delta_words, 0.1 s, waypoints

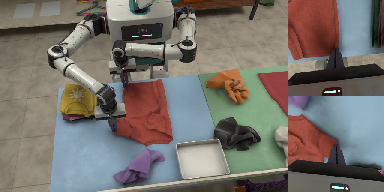R -148 1099 635, 4 100 0, -99 4 -12, 3. L -108 1097 897, 4 100 0, -99 4 -12, 3. Base. Camera 1115, -1 80 60, 100 1 0

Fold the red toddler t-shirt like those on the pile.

R right 10 up 30 ccw 1 open 1 L right 4 up 10 tipnear 1 tipleft 5 close 3
